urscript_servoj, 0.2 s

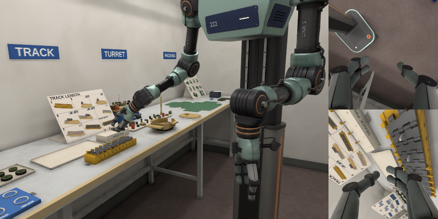R joints -24 26 93 -28 -52 -59, 364 -526 124, 43 -62 -66, 17 77 -61, 14, tips 0 -16 146, 12 14 147, -12 15 146. L joints -13 -1 101 -1 -91 -131, 333 235 103, -4 0 -100, 65 76 -2, 62, tips 0 40 146, 12 -39 147, -12 -39 147. Torso joints 945. Base. Camera 861 568 441, -59 -78 -20, -80 61 -3
servoj([-0.4214, 0.4475, 1.6275, -0.4942, -0.8998, -1.0340]) # right
rq_move(227) # right
set_thumb([0.000, -0.016, 0.146]) # right
set_index([0.012, 0.014, 0.147]) # right
set_middle([-0.012, 0.015, 0.146]) # right
servoj([-0.2260, -0.0126, 1.7699, -0.0167, -1.5837, -2.2802]) # left
rq_move(131) # left
set_thumb([0.000, 0.040, 0.146]) # left
set_index([0.012, -0.039, 0.147]) # left
set_middle([-0.012, -0.039, 0.147]) # left
set_torso([0.945])
set_base([0.000, 0.000, 0.0000])

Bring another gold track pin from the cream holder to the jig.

servoj([-0.3962, 0.4926, 1.5902, -0.4484, -0.9516, -0.6783]) # right
rq_move(226) # right
set_index([0.012, 0.015, 0.147]) # right
set_index([0.012, -0.038, 0.147]) # left
set_middle([-0.012, -0.038, 0.147]) # left
